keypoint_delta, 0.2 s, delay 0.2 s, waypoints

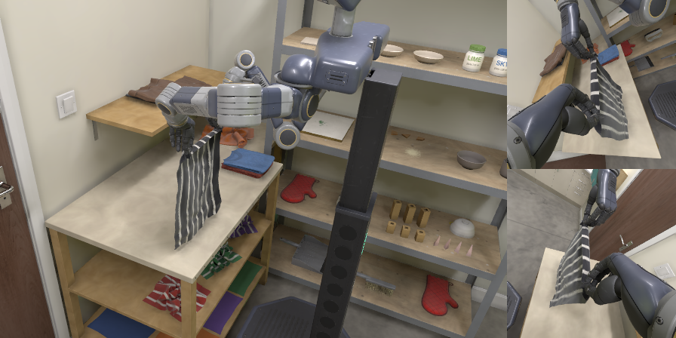R -76 631 1369, 0 100 -1, -75 0 -67, 0, tips 16 41 122, 21 55 125, 4 54 125, -13 51 122, -27 53 109. L -160 632 1170, 0 100 0, -6 0 -100, 0, tips 16 -41 123, 22 -55 125, 4 -54 126, -12 -50 121, -28 -51 109. Base. Camera 1837, 4 50 86, 100 -7 0

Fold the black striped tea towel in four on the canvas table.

R500472500t501506498i500495498m500498499r500502500l500500500 L500472500500500500500500500t500494498i499505498m500503499r500500500l500499500 B500500500
